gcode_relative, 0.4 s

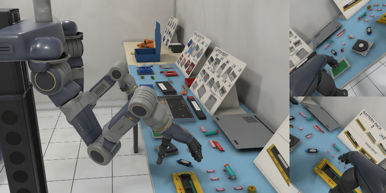R 463 -351 112, 0 0 -100, 98 18 0, 96, tips 15 -12 123, 21 106 124, 4 106 125, -13 107 122, -28 104 102. L 395 11 72, -6 -4 -100, -99 10 5, 68, tips 15 -5 125, 24 -88 125, 6 -89 125, -10 -40 66, -21 -39 59. Base. Camera 282 -1125 620, 9 93 -36, 99 -10 0

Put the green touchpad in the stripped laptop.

T2 G91 G1 X42.4 Y4.1 Z-14.5 A2.1 B-3.6 C4.8 S68.8
